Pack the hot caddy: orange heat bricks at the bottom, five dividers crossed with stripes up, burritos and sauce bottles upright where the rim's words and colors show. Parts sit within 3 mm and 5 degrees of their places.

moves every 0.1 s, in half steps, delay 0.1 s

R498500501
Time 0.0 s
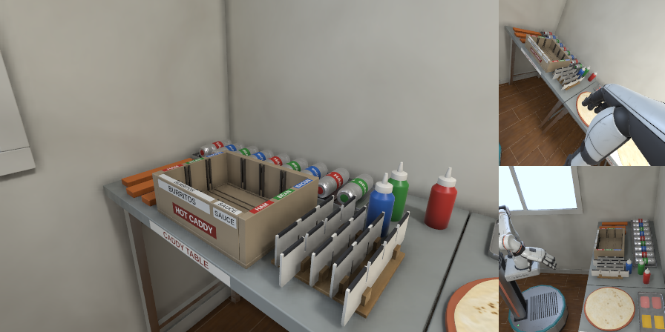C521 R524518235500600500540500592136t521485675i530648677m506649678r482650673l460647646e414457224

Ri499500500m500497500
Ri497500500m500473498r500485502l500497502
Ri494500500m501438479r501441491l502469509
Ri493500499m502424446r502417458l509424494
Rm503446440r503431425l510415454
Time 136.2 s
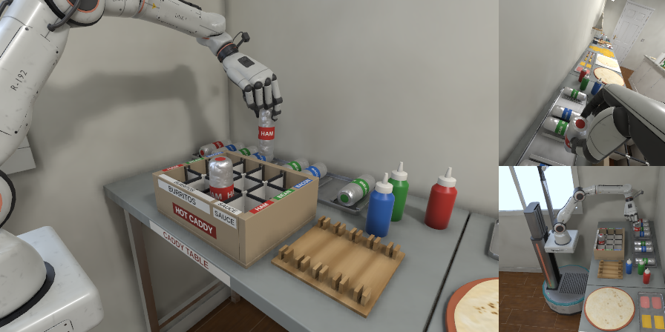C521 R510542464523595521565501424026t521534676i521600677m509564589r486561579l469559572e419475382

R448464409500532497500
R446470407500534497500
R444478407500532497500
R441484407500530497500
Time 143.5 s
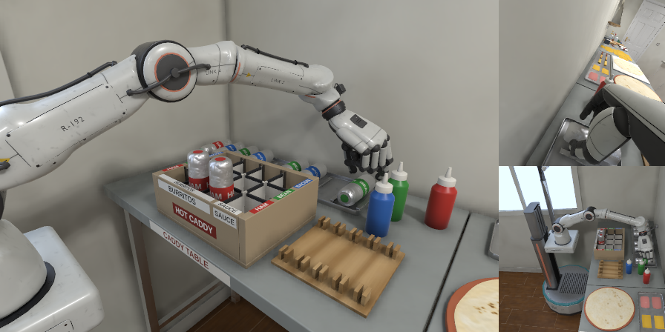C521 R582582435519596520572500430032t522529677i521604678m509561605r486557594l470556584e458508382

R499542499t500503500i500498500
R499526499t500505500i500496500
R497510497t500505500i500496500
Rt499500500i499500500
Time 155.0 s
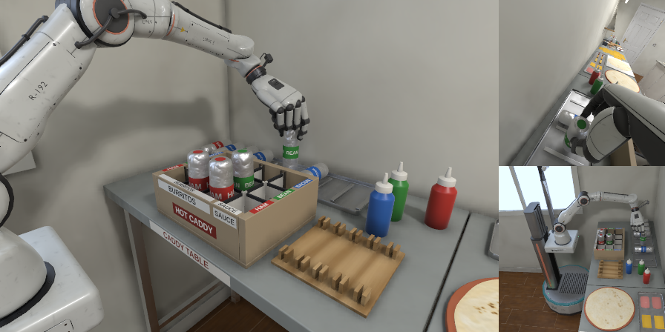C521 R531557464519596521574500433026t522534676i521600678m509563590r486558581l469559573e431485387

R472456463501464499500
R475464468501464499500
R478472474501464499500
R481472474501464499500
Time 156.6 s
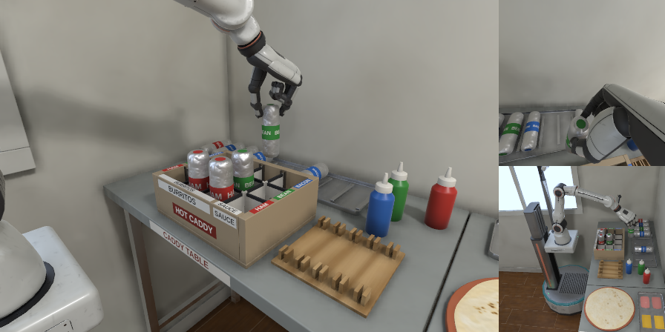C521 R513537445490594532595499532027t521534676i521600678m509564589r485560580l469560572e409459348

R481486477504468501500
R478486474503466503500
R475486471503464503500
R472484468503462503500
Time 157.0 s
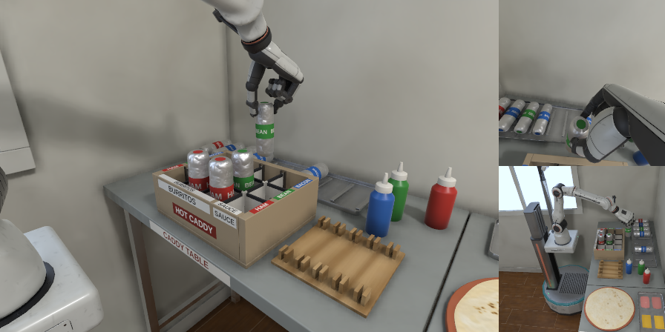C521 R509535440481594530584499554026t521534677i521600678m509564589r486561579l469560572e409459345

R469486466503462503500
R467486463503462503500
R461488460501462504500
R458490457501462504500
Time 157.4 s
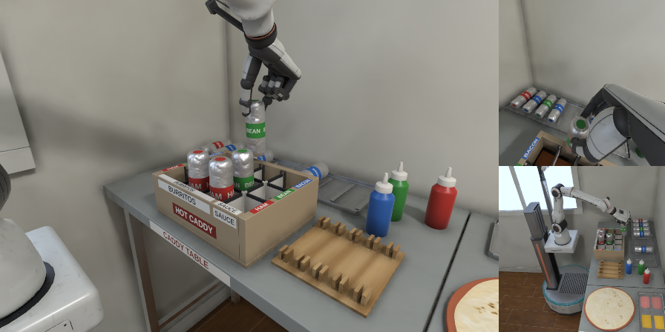C521 R502532433473593526566498575026t520534677i521600678m509564589r486561579l469560572e409459343

R455492454500462506500
R453494448500460506500
R449498447500460506500
R447504445500464506500
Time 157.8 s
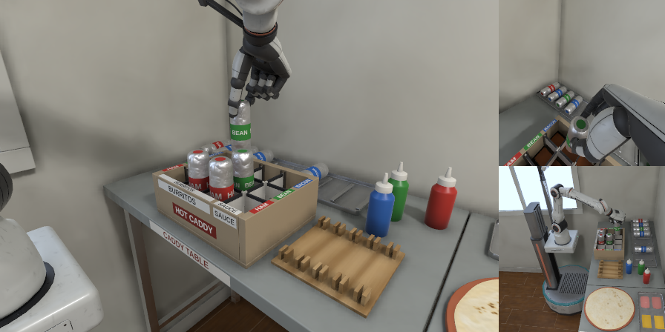C521 R492531422466593518542498591026t520534677i521600678m509564589r486561579l469560572e409459341

R455510454497472506500
R467516466497478506500
R482512481
R492504491
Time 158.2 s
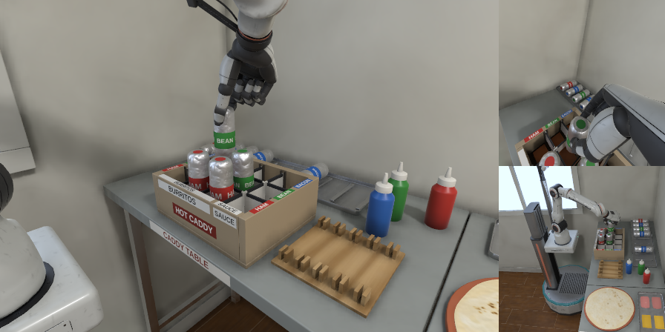C521 R483534414463592511525498597026t520534677i521600678m509564589r486561579l469560572e408458340

hold
R499498499499498501500
hold
hold
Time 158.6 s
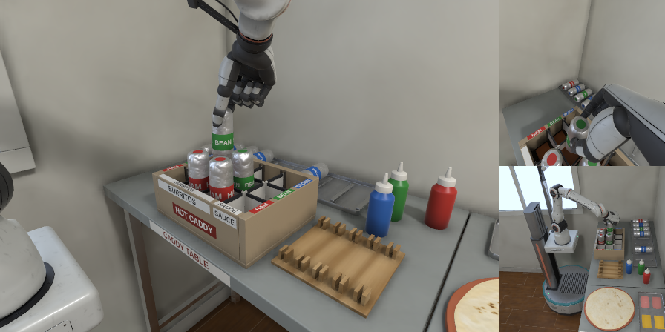C521 R483534413461592510524499597026t520534677i521600678m509564589r486561579l469560572e408458340

hold
hold
R497498500
hold
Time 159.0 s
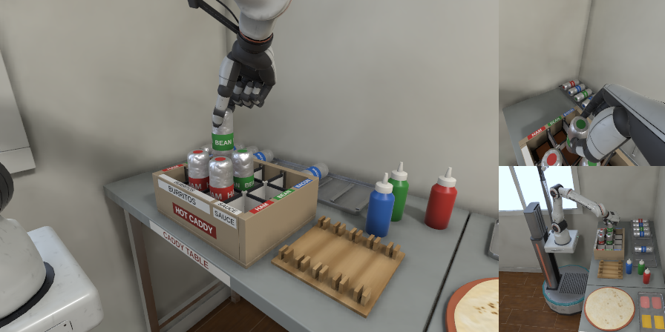C521 R483534413461592510524500597026t520534677i521600678m509564589r486561579l469560572e408458340

hold
hold
R500514494
R500536492
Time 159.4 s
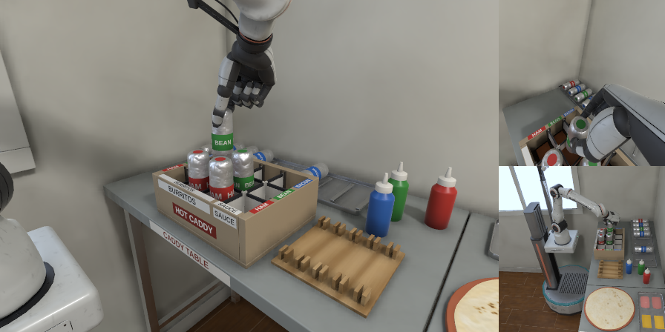C521 R483535413461592510524500597026t520534677i521600678m509564589r486561579l469560572e408458340

R500562492
R500576497
R499578499
R499564499
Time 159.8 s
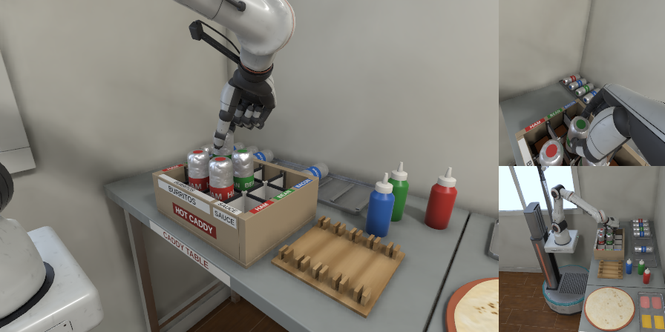C521 R483549413461591510524500597026t520534677i521600678m509564589r486561579l469560572e411459341

R499536499
R499512499t501510498i502490498
R494500503t500503500i500497500
R494500506t500499500i500501500
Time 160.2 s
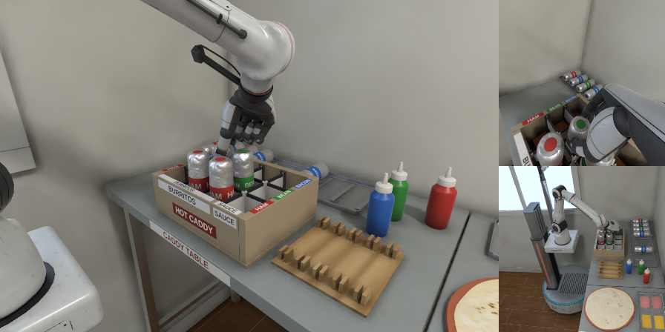C521 R483556413461592510524500597027t521534677i521600678m509564589r486561579l469560572e414460342

R496500504t500499500i500501500
Rt500498500i500501500
Rt500498500i500502500
Rt500494500i500505500m500499503r500499502l500499502
Ri500506500m500499508l500500504
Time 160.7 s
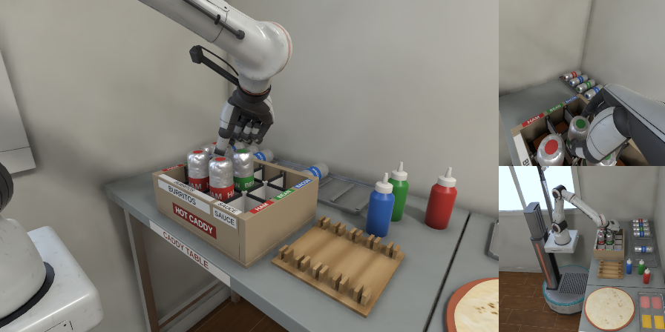C521 R482557413461592510524500597031t521531677i521603678m509564589r486561579l469560572e414460342

Ri500503500m500499508r500497508l500498505
R499492499t501499500m500500509r500498505l502497508
R499470499m500499508r500498509
R503446503500498497500t501503500i501497500m499499508r500499508l501498506
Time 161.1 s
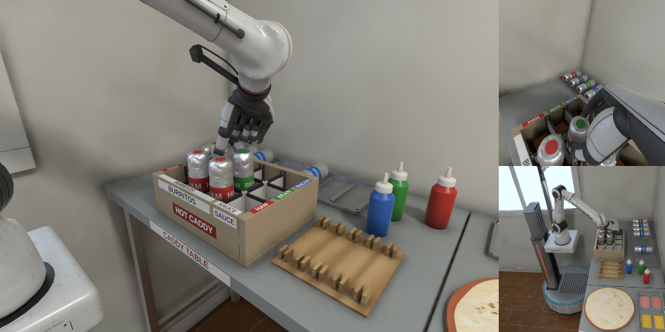C521 R482556413461592510524500597037t521526677i521607678m509563599r486558586l469556580e414460342

R521436516499490490500t501504500m499499504r500499506
R538444530496482484500t500509499i501493499m500500499r500501500l500500499
R553470540495476480500t500502500i500498500m500500501r500500501l501500501
R557494545498474477500t499498500
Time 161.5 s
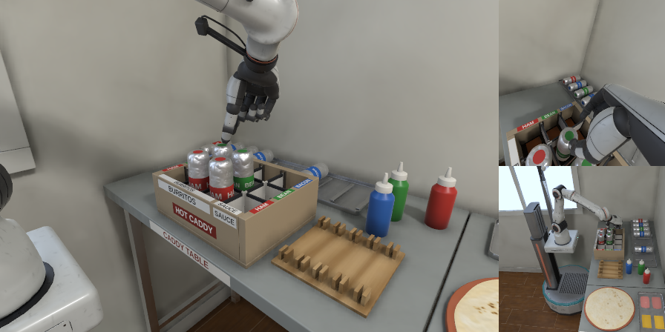C521 R488544418469595505515500599028t522533676i522602677m509562604r486558592l469556583e414460343

R557512545499472476500m500500502
R557518542500472475500t500498500
R556522541503474475500
R556524541506474475500
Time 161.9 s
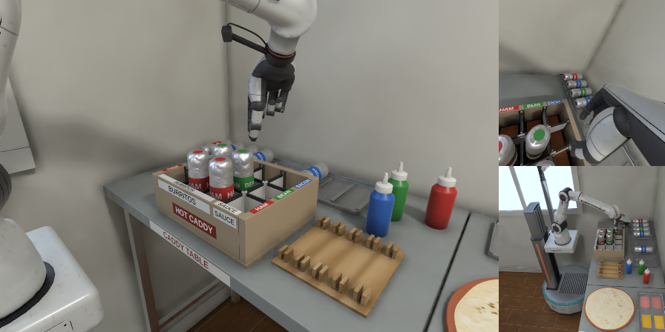C521 R502547427485599498494501600032t521529677i522604678m509561605r486557594l470555585e426465351

R556528541506474475500
R557530539508474473500
R556532538508474473500
R556534538509474475500
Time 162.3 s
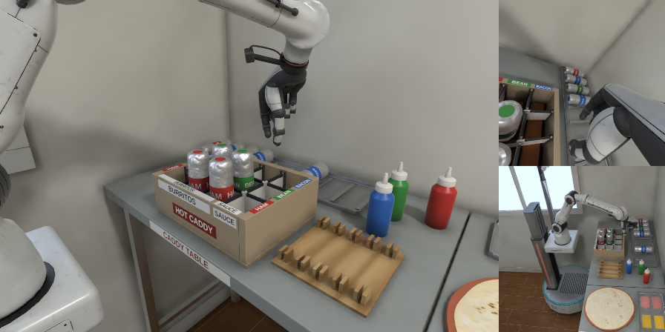C521 R516553436504600501474500596032t521529677i522604678m509561605r486557594l470555585e435471357

R557536539510474476500
R559538538512474475500
R557540536513474476500
R559540535516472476500
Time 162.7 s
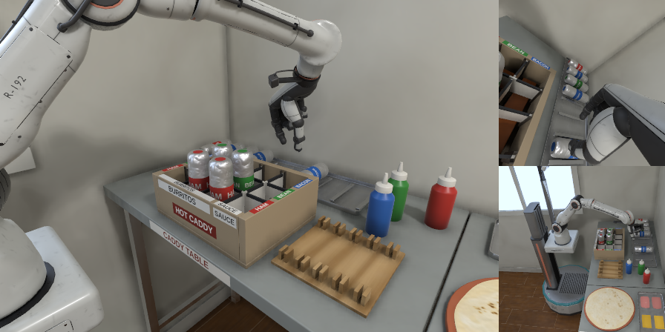C521 R529561445520598510455500589032t521529677i522604678m509561605r486557594l470555585e445479363

R562540535516474476500
R562542535516474476500
R560544536516474479500
R557544533517474480500
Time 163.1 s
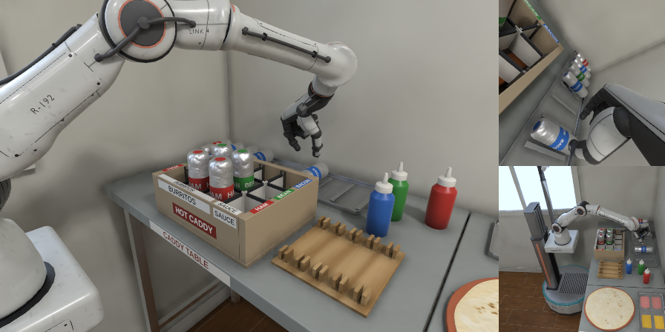C521 R543570454531592525438500578032t521529677i522604678m509561605r486557594l470555585e455491368

R550538529517478483500
R538526519513484487500
R520512509507492493500
hold
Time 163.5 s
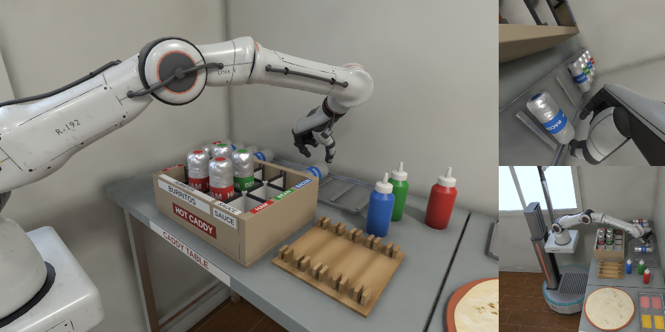C521 R553577461535585538427500568032t521529677i522604678m509561605r486557594l470555585e465507371

hold
R499498499
hold
R499504499
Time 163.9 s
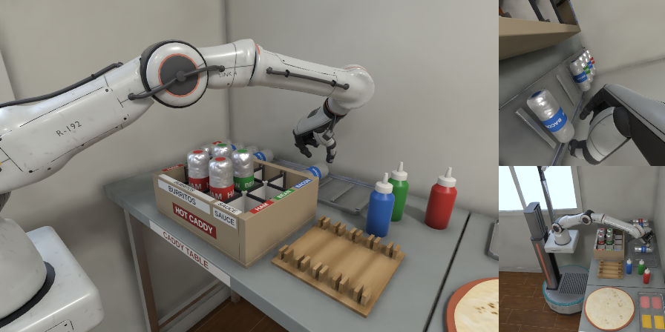C521 R554577461536585539427500568032t521529677i522604678m509561605r486557594l470555585e465508371

R500522497501502499500
R501542496501504499500
R501554496
R499552499t500504500i500497500
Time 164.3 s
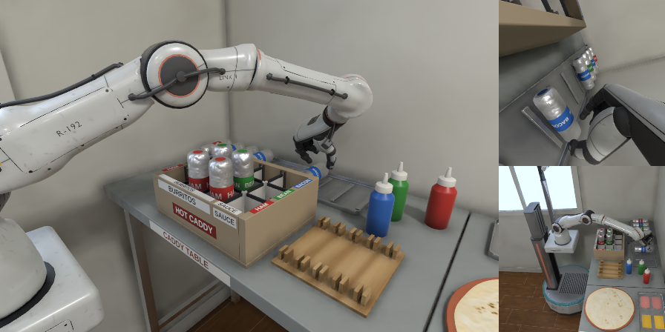C521 R554583460537585538428500569032t521529677i522604678m509561605r486557594l470555585e466509371

R499532499t500505500i500495500
R499508499t500505500
R497498497t500501500i500499500
Rt500506499i500493499m500500498r500500498l500501498
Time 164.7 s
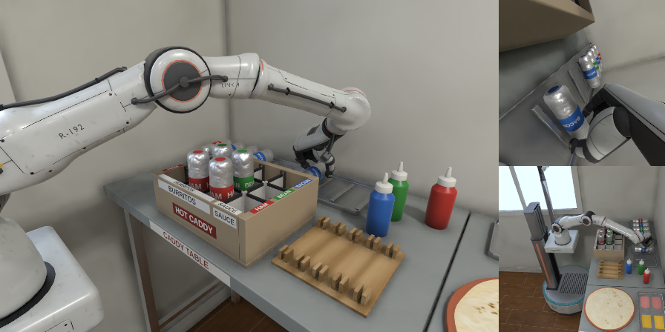C521 R554589460537585539428500569029t521532677i522602678m509561605r486557594l470555585e466510371

Rt501511498i501488498m500499495r500500496l501500496
Rt501513497i501486497r500500496l501500496
R499494499m500500495r500500496l501501496
R496470496t501514497i502486497m500500495r500500496l501501496
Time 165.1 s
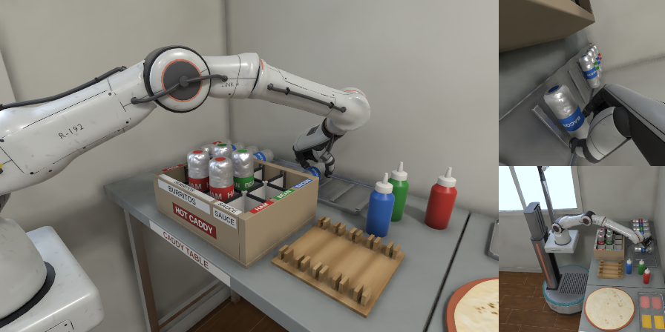C521 R554589460537585538428500569026t521533676i522600678m509561601r486557590l470556581e466510371

R490444490r500500496
R483424483m500500496r500501496l500501497
R476422478m500500496r500501496l500501497
R472422474
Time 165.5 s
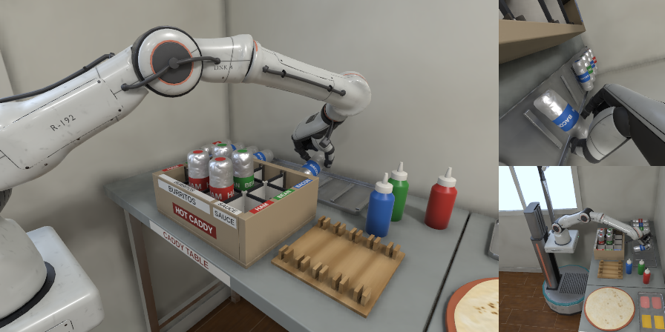C521 R552578458537584539428500570025t522534676i522600678m509561595r486557585l470557577e464504370

R472422471m500501496r499501496l500501497
R472420471
R471420470499502501500
R462418464500508500500i501487497m500502498r500502499l500501499
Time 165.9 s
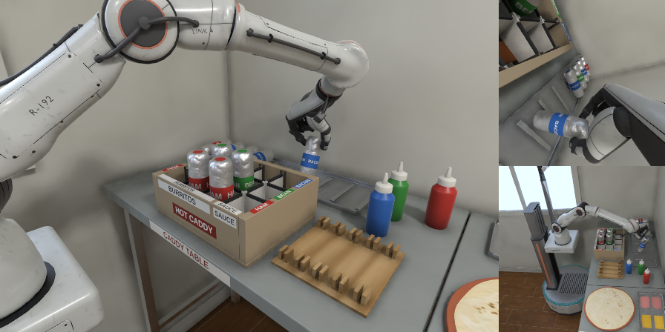C521 R546562452538584539428500570026t522534676i522599678m509562591r486558581l469558573e457491365

R451420455501516499500
R441428451503522497500
R440438450503524497500r499502499
R439448448503526497500
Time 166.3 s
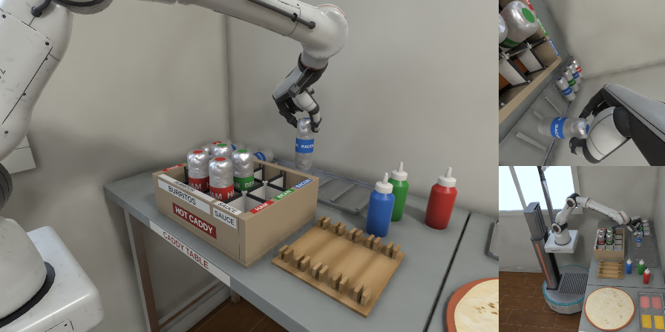C521 R536546443545582535438500579026t522534676i522599678m509564589r486560580l469559573e441474357

R436454445501528496500
R429458441503528494500
R425462437503528494500
R423472432501526496500
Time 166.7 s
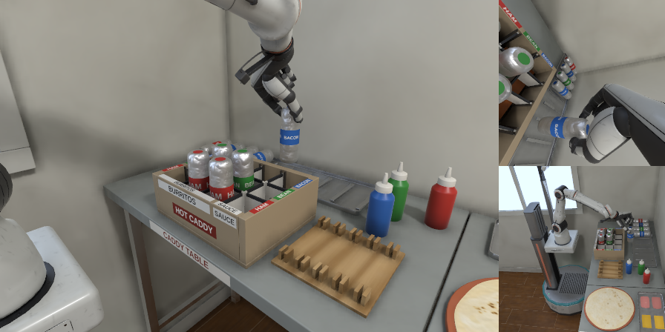C521 R522537430555579527456500590026t522534676i522599678m509564589r485561580l469559572e417461346

R426480432500522497500
R436490440499516499500
R453502454499512499500
R474506473
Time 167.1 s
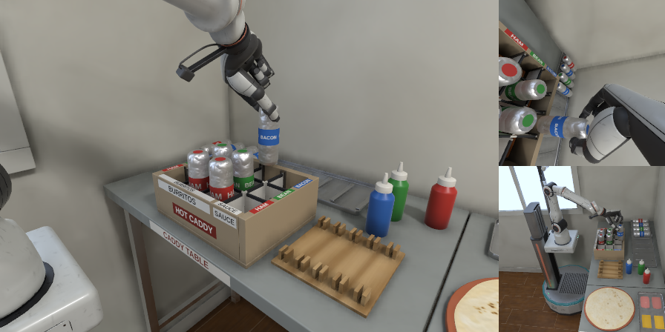C521 R508533416561577519471499596026t522534676i522599678m509564589r485561580l469559572e392457335

R490502490499502501500
hold
hold
hold
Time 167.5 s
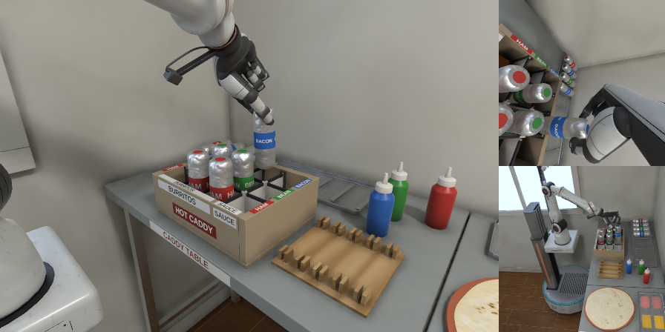C521 R506534414561577518473500596026t522534676i522599678m509564589r485561580l469559572e387457333

R499498499
R499502499
R494518497
R493538496
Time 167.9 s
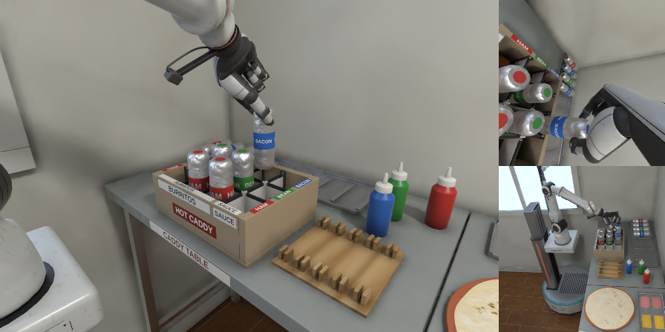C521 R506535414561578518472500596026t522534676i522599678m509564589r485561580l469559572e388457333

R494562497
R497578497
R499580499
R499564499t500510498i501491498
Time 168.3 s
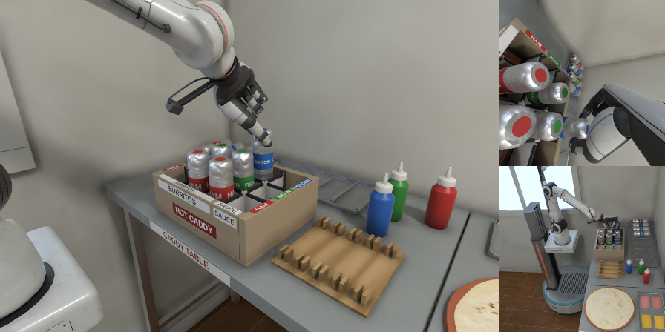C521 R505550414560578517472500596026t522534676i522599678m509564589r485561580l469559572e390457334

R499536499t500503500i500497500
Rt500499500i500501500
R499498499t500499500i500501500
Rt500498500i500502500
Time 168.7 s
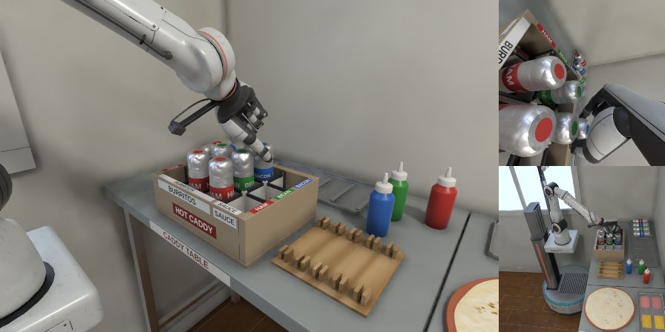C521 R505557414561577517472500596029t522532677i522601678m509564589r485561580l469559572e394457336

Rt500498500i500502500
Rt500495500i500504500m500499503r500499502l500499502
Ri500504500m500499508r501496505l501497504
Rm500499508r500497509l501497508
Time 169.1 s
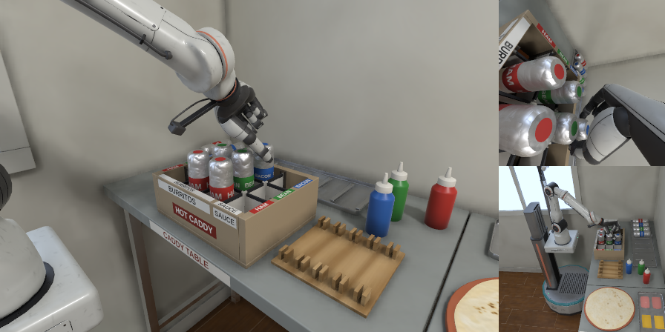C521 R505557414561578517472500596034t522529676i522605678m509563591r485560581l468559574e394457336

R499494499m500500509r500500506l501499505
R499470499m500500508r500500504l501499503
R500446503t500502500i500497500m500499507r500499506l501499505
R504438524499496501500t500505500i500496500r500499505l501499504
